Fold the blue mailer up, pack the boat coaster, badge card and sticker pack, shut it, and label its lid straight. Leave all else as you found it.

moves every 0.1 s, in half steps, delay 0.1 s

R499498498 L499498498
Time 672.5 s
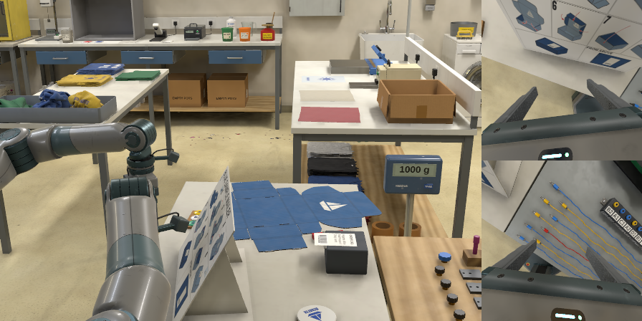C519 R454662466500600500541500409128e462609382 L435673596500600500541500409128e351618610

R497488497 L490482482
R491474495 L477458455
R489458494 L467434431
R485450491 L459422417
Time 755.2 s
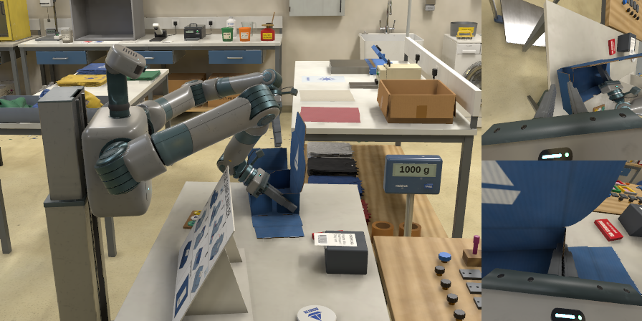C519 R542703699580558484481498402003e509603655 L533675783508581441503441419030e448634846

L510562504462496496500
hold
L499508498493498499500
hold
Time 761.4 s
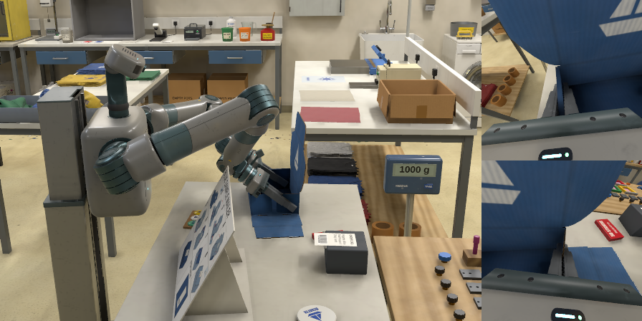C519 R541703700580558484482498402003e509603655 L538703759580560504503502400010e464649837

hold
hold
hold
hold
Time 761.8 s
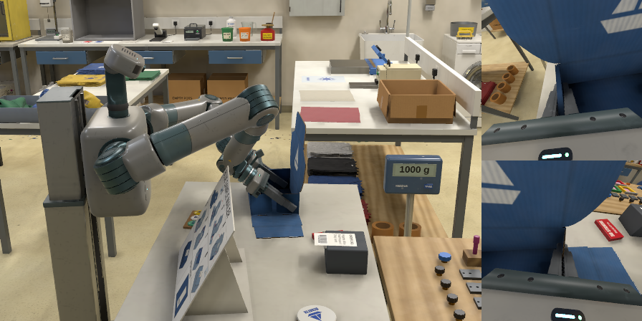C519 R541703700580558484482498402003e509603655 L538704759578562503503501400010e464649837

R502500499500500500500
hold
hold
hold
R500500500500500500500
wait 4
R501500497500500500514 L507510495502502484490
R499496498500496500500 L507498495
R491478493500478500500 L507496495
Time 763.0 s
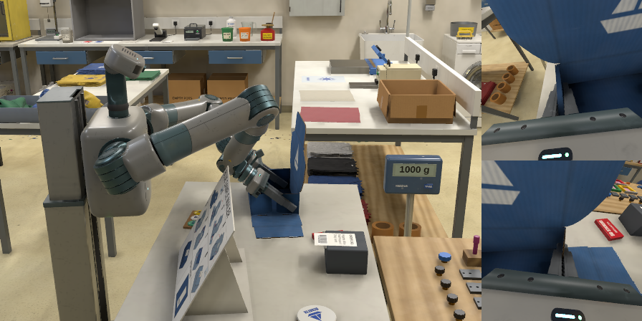C519 R541703700580558484481499402003e509603655 L538704759578562503503502400010e464649837

R476452488503462503500
R458422487504462520500
R444400486505472539500
R447398481506488556500
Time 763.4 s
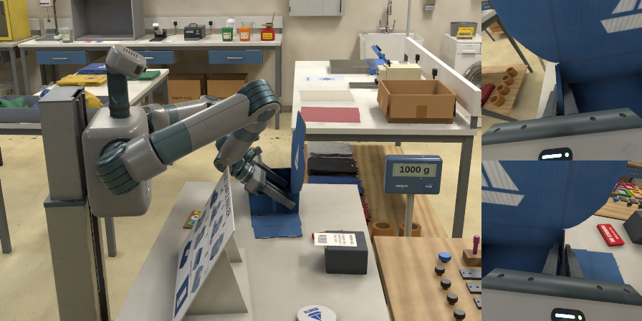C519 R539697698580560497496499400017e508596647 L538703758580560502502501400009e463649838

R452406472512498564500e447408342 L507504501
R469424457519506566500 L517504504501504493500
R484446440527510565500 L531504507501508491500
R497466419534510562500 L545504509501514491500
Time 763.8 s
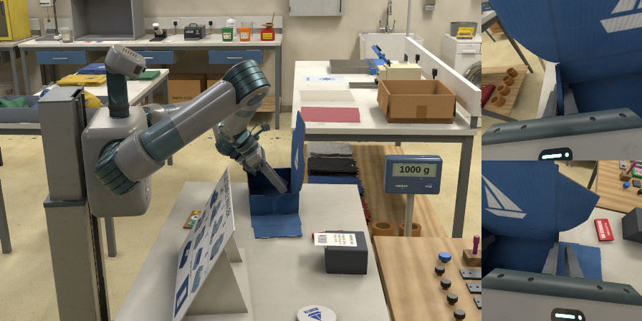C519 R531682694557582503499503400017e500580622 L539703758580560502502501400009e463649838

R503480403538508560500 L553504513501516491500
R504494390542502554500 L557504513502516490500
R504506384542496548500e457612293 L553504513501516491500e481498512
R502520380542492539500e447622310 L544504512494514492500e479500513
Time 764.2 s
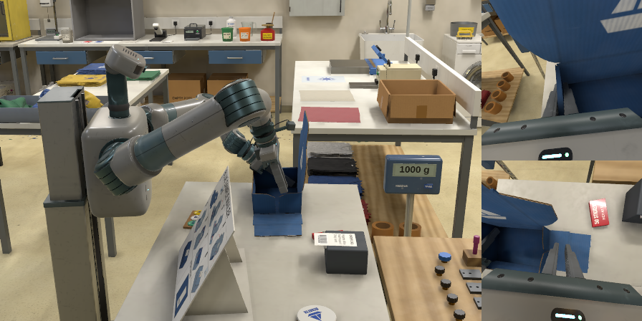C519 R531678680527594518491521403017e497588589 L546703760580560496494501400009e460648840

R504534384539490531500e442626336 L533504512488510492500
R506558396534492520500e445622367 L522504510481506491500
R511574413529494512500e451610399 L512502508475502493500
R508564442 L508502508475500493500
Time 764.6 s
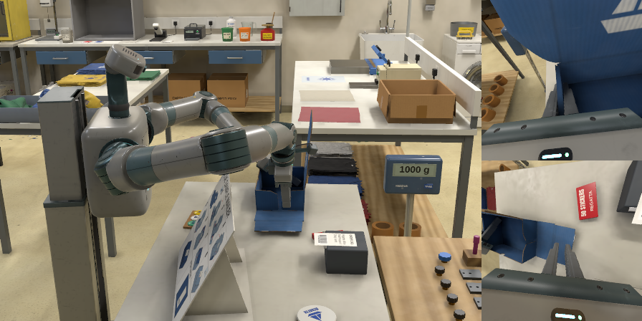C519 R532683661508591540489541409017e488608560 L551703761579561489489496401009e457646842

R505538470 L506502508477500492500
R502514490502500499500 L505502507484500492500
R499504498
L505504502
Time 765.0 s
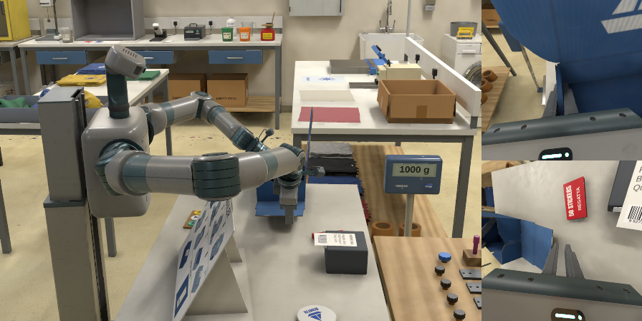C519 R533691654505588547489548413017e483617552 L551703762578560482490484402009e453647844

R498500501500500500500
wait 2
L504504500
R500500500e503498503 Le496512502
Re505492502 Le496508500
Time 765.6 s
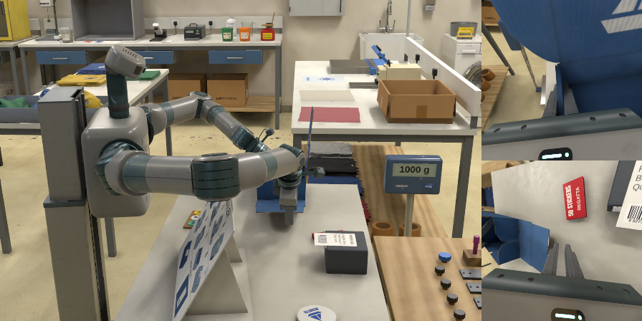C519 R533691654505588547489548413017e483617552 L551703762578560481490483402009e452647844

Re507486501 Le496504500
Re508482503 L505506502e497500499
R498502501e508478503 Le497496499
Re510476504 Le498496496
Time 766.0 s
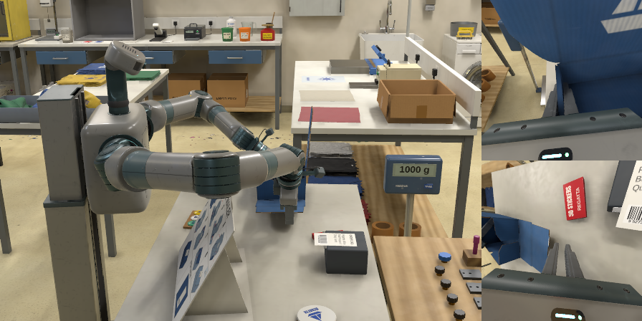C519 R533691654505588547489548413017e484615552 L552703762578559481490483402009e453645844

Re510472504 Le498494496
Re510472504 Le496494495
Re510470504 Le498492494
Re510470504 L503506501e498492494
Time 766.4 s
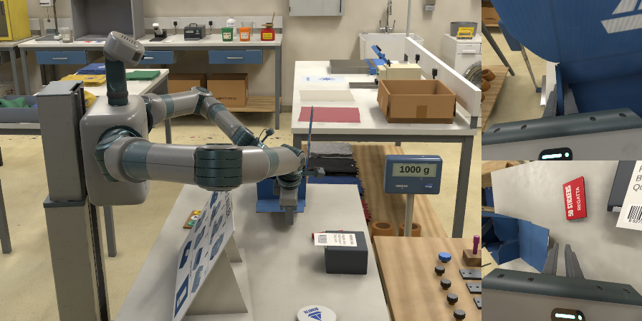C519 R533691654505588547489548413017e485611553 L552703762578559481490483402009e453641843

Re511472506 Le498492494
R500498500e510474504 L503506501499502492500e496496495
Re509478505 Le496498495
Re508482503 Le494502496
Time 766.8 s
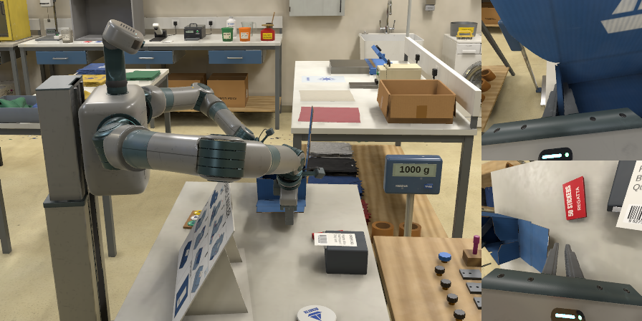C519 R533691654505588547489548413017e487606553 L552703762578559481490483402009e454637842

R498496501 L503504501
hold
R498498501
hold
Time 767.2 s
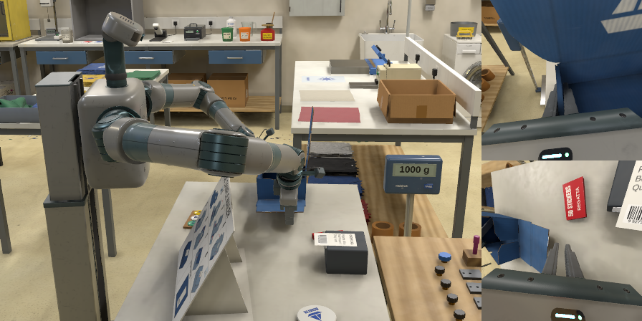C519 R533691654505588547489548413017e487604553 L552703762578560481489483402009e454635842

hold
R508530520508498499484
R518562538514498496500
R520582554518498497500e537560532
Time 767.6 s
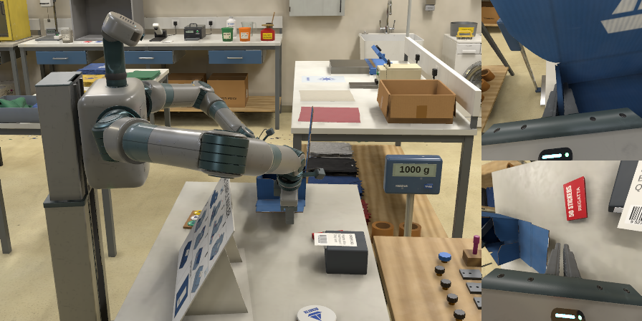C519 R534693655505587549490549414000e488604554 L552703762578559481489483402009e454635842

R516578565518498497500e540556540
R511554578e548540552 L503502501502500488500
R507528590e550524562 L503504501504500490500
R508504598506500498500e552510567 L502504499511500489500
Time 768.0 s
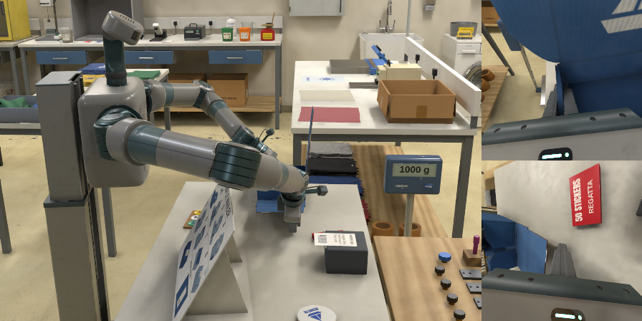C519 R537705666505582556492557418000e494613559 L552703762578560481489483402009e454635841

R508490598506500498500e550500568 L502504499517500489500
R507476584508500499500 L501502497521500487500
R505468565510502498500 L501502497521500487500
R503460553511502500500 L501504497517500489500
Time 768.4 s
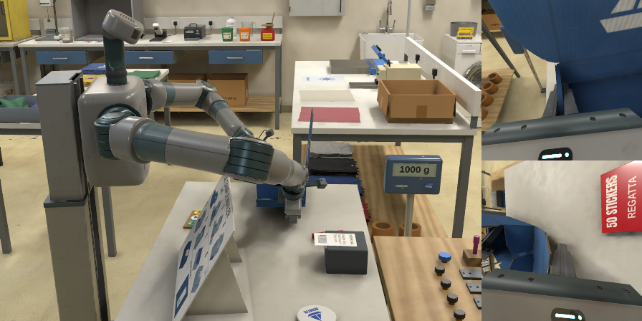C519 R538703680506580559492560420000e502614569 L552703762579560487489492401009e457635840

R503448549513500499500 L501504497513500490500
R504440550513500499500 L502504499509500490500
R503440544512500497500 L502504499
R501428523512500497500
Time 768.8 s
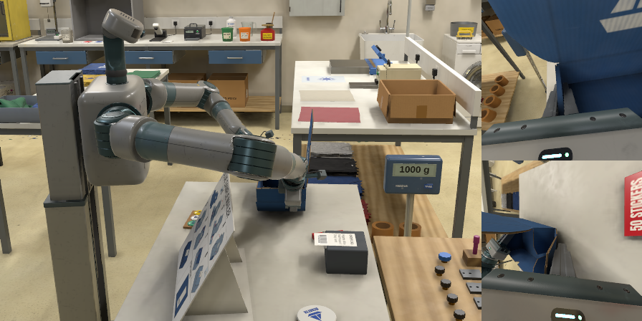C519 R539696688507576564492565424000e503613572 L552703761579560491489499401009e459635838

R499422498513500499500e480482474
R497436488e478484468
R495460489506500500500
hold
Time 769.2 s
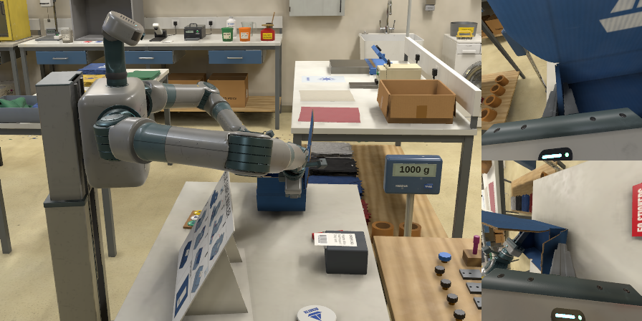C519 R539685689507572569492569428000e502610570 L552703761579561491489499401010e459636838

hold
hold
hold
R503522475505504496540
R504538457505508491540
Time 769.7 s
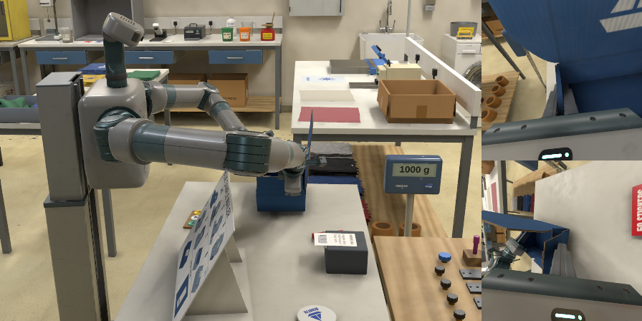C519 R539684689507572569493569428000e501609569 L552703761579560491489499401009e459636838

R506528472505508491540
R505500507501508491531
R506482541497508493500
R508478560492508492500
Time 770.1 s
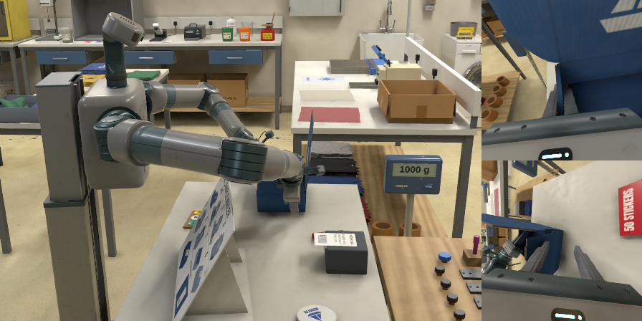C519 R540688685513570570493571430070e498611565 L552703761579560491489500401009e459636838

R505484565492512490500
R506490567490514487500
R506496567490516482500
R510496565490518482500
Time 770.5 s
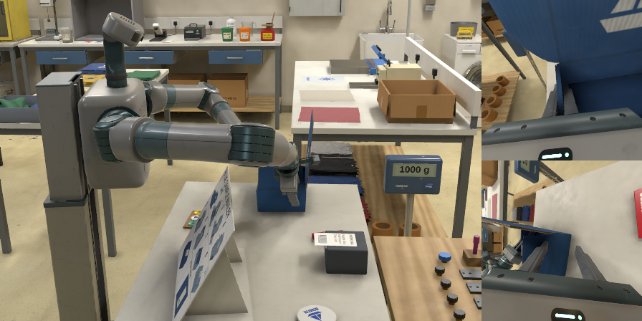C519 R541686694521572566492568427070e504605574 L552703761579560491489500401009e460636838

R508498551494514485500e528524547
hold
R501500513
hold
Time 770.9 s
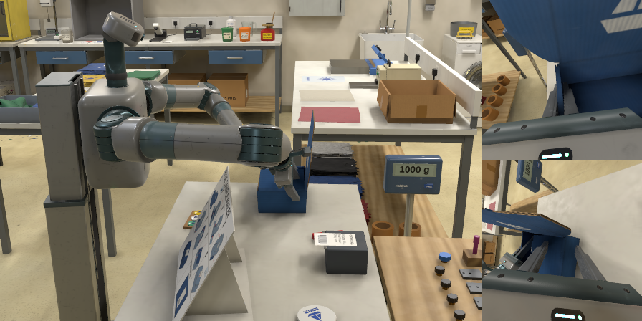C519 R543685703532573561492566425070e509609582 L552703762579561492490500400009e460636838

hold
hold
R502506506485508489490
R505510513469518478500
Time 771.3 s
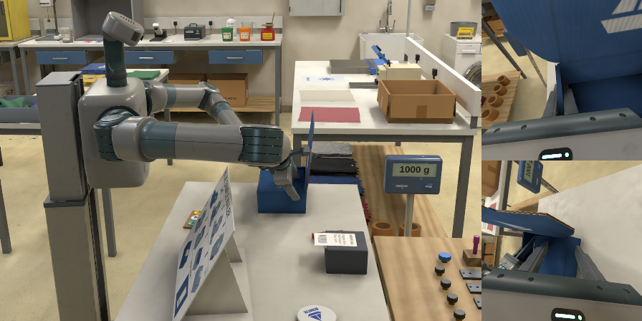C519 R543685703533573561492566425070e509609583 L552703762579561492490500401009e460636838

R506514515457524470500
R505514513451524466500
R506514508449522465500e539470651
R504514505448520463500
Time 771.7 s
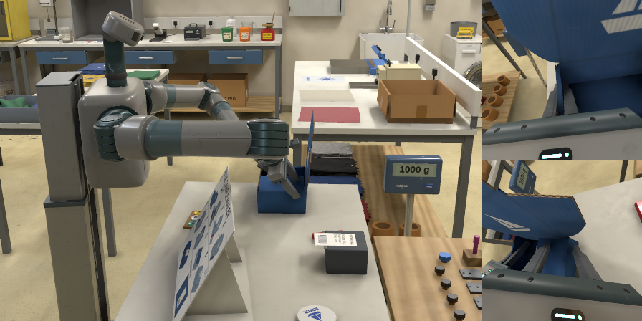C519 R544687705548577542492552415060e514608597 L552703762579561492490500401009e460636838

R503516503447518461500
R502520499447516461500
R504526494446512460500
R504534488447510461500 L502502499500502489500
